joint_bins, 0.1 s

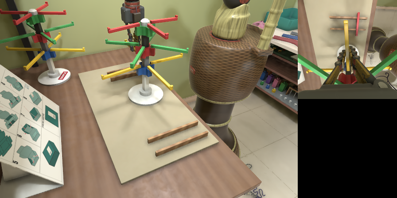R joints 0 10 25 107 0 37 -106, 523 -2 228, 0 0 -100, -96 -26 0, 11. Torso joints 261. Base. Camera 685 897 634, -20 -76 -62, -97 25 0

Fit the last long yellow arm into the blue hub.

128 128 128 128 128 128 128 1 128 128 128 128
